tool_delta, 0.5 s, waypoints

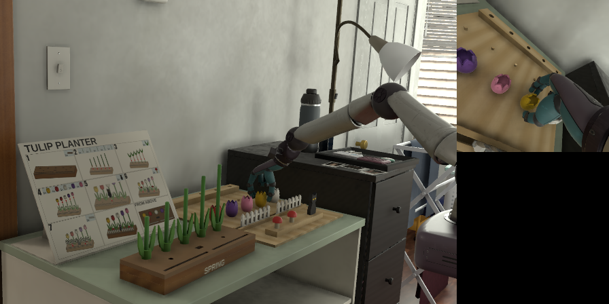R 131 452 1739, 0 100 0, -80 0 60, 46, tips 15 16 124, 24 77 125, 6 77 125, -10 40 66, -21 39 60. Base. Camera 495, 1 17 98, 100 -5 0

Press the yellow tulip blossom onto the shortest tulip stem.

R500500500500500500473t500508500i500491500m500491500r500500500l500500500 B500500500
